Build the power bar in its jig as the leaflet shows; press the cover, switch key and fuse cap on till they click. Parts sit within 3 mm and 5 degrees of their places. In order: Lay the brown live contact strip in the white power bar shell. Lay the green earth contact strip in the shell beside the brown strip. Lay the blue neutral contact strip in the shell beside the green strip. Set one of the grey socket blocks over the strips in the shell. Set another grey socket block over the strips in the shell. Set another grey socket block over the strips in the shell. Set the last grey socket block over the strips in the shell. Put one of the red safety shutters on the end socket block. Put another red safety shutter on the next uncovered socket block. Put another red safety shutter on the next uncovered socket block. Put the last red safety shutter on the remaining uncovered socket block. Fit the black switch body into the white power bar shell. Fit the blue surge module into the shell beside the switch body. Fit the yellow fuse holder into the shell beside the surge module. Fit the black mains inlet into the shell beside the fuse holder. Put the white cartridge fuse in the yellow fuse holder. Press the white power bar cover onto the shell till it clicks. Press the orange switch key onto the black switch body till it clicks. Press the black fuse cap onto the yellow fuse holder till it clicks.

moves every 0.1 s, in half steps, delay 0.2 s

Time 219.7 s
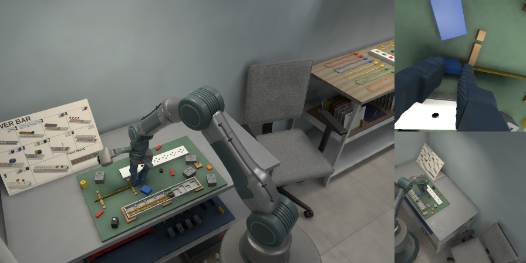C540 R436759471481597488416477451020e505633434

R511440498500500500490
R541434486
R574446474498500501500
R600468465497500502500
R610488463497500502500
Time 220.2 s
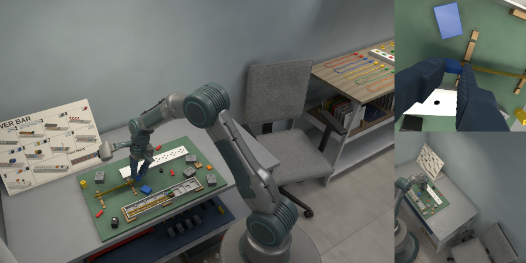C540 R439750469481597489416477451019e511628430

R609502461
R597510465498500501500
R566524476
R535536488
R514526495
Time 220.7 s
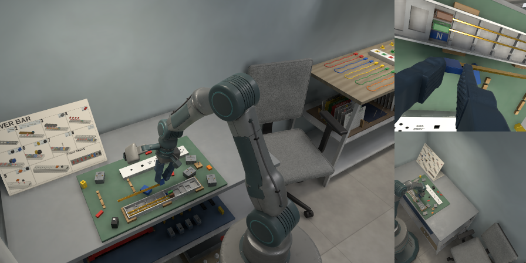C540 R466747460478597487416474451019e528616422

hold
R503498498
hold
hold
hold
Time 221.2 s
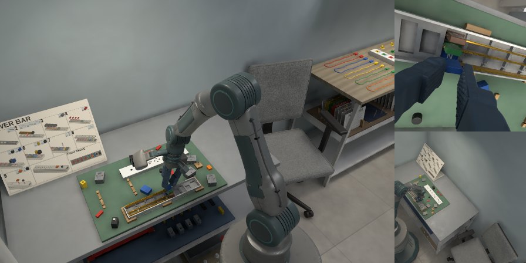C540 R471752459478597487416474452019e528617424

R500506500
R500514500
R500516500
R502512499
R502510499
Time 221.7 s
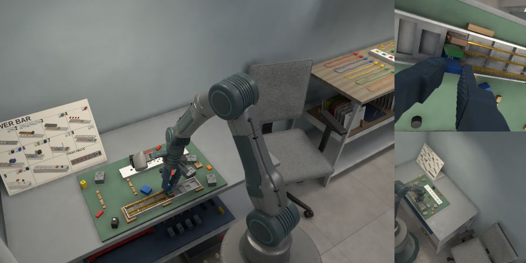C540 R470755459478597487416475452019e527617425

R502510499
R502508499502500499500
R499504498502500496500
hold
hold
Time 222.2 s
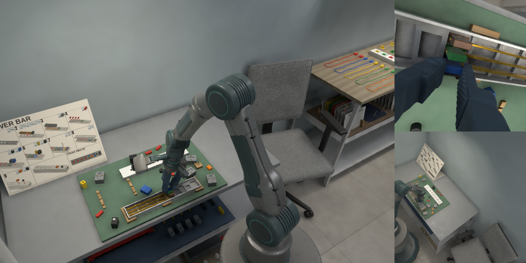C540 R470758459479597487416475451019e525619427

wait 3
R503498501500500500510
R503498501500500500503
hold
R502498499
hold
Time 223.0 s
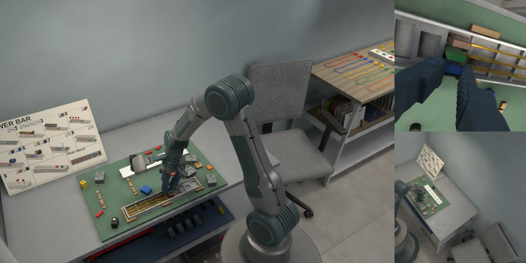C540 R470758459480597487416477451021e524619427

hold
R504482499
R507452503500498500500
R526444524503492498500
R557466558505482494500
R578490582506474491500
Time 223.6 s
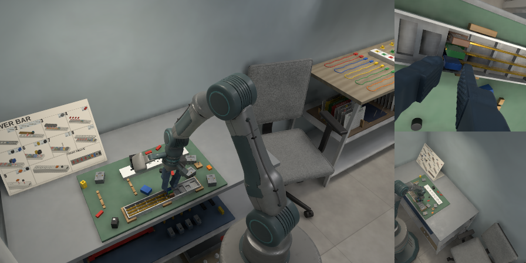C540 R470753459480597487416477451022e526617425

R582500587508472490500
R567512570506476491500
R545528544504484492500
R523532523
hold
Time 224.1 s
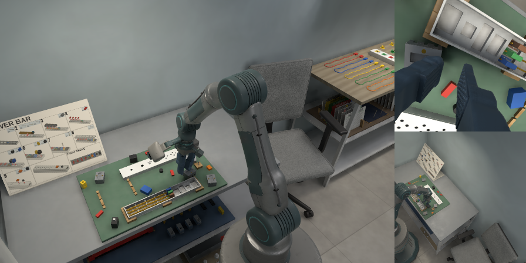C540 R487750478489599489427484434022e533618431

hold
R501498497
hold
hold
hold
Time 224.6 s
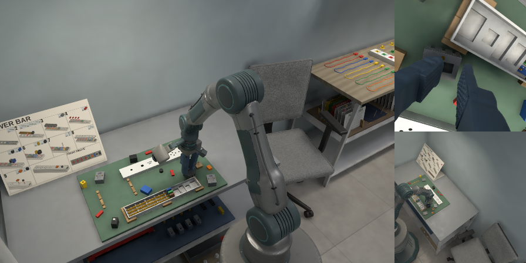C540 R490755481491599490429487431022e532620434

hold
R502498499501500502530
hold
R502498499500500500500
hold
hold
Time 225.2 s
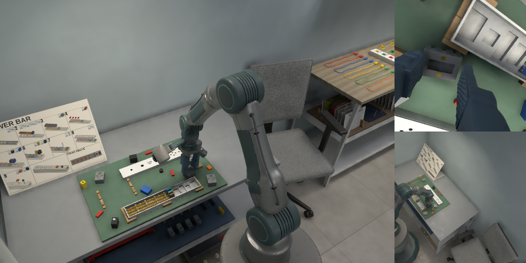C540 R490755481490599491429486431052e532620434

hold
R501502497
R502510499
R502516499
R502514499
R501508497
